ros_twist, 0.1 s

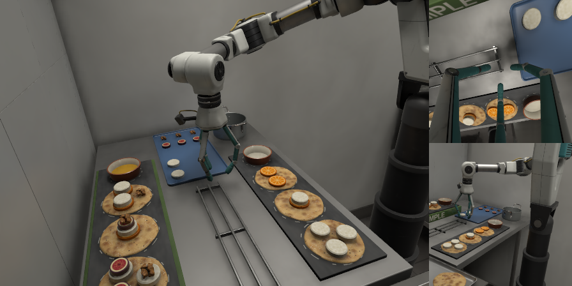R 530 -206 57, -1 0 -100, -75 -66 1, 54, tips 0 -33 199, 29 17 199, -29 17 199. Base. Camera 757 447 499, -30 -84 -45, -93 37 -7

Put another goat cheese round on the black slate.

twist: {linear: {x: 0.143, y: -0.162, z: -0.014}, angular: {x: 0.00, y: 0.00, z: 0.13}}
gripper: {position: 0.053}
thumb: {thumb_x: 0.000, thumb_y: 0.000, thumb_z: 0.000}
index: {index_x: 0.000, index_y: 0.000, index_z: 0.000}
middle: {middle_x: 0.000, middle_y: 0.000, middle_z: 0.000}
cmd_vel: {linear: {x: 0.000, y: 0.000}, angular: {z: 0.00}}
